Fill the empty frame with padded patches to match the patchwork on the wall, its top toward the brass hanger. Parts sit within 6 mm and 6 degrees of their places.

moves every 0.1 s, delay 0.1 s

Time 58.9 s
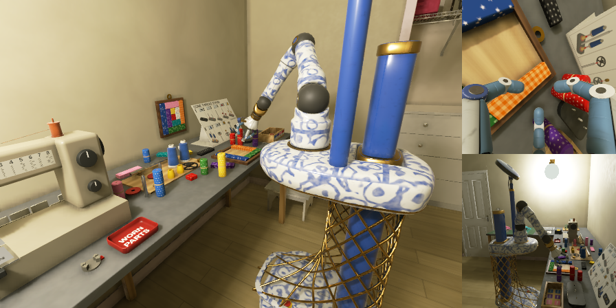C521 R518589568454583531514472595053t500466635i530517636m470518636e583474516

R508464495
R507465495
R507470495
R505477496
R502487498
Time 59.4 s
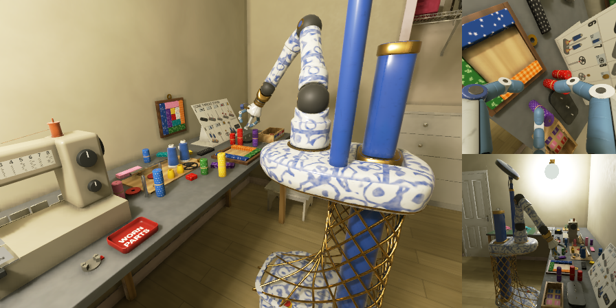C521 R522572565455583531514472595054t500465636i530517636m470518636e584461502

hold
hold
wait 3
B502502500
B508509500
B517519501
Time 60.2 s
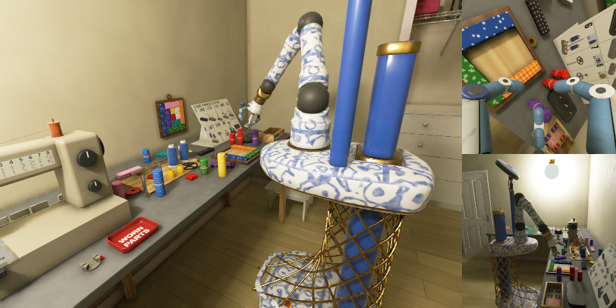C521 R522569565454584531513472595054t500465636i530517636m470518636e583459499

R498500499500500500500 B527528501
B534535501
B538541501
B541544502
B542545502
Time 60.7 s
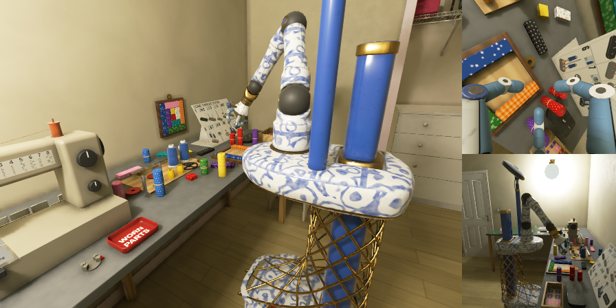C521 R501570559454583530513472595054t500465636i530517636m470518636e563459494

B541544501
B538540501
B532533501
R501500501 B524525501
B515517500
